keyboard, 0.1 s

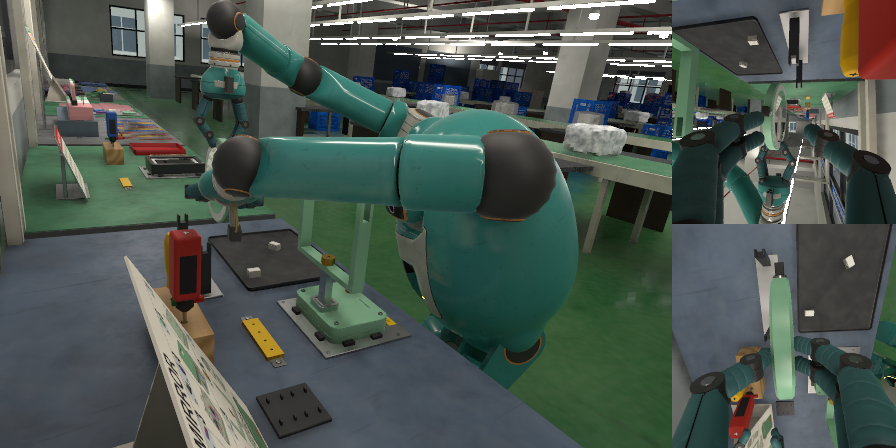R -228 159 968, -2 100 0, 87 2 50, 16, tips 0 -18 144, 12 15 146, -12 15 146. L -170 217 747, -29 42 86, -95 -2 -31, 40, tips 0 29 145, 12 -28 147, -12 -28 147. Base. Camera 483, 3 31 95, 100 -9 0

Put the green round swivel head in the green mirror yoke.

R> d25 r8 s12 x15 L> x1
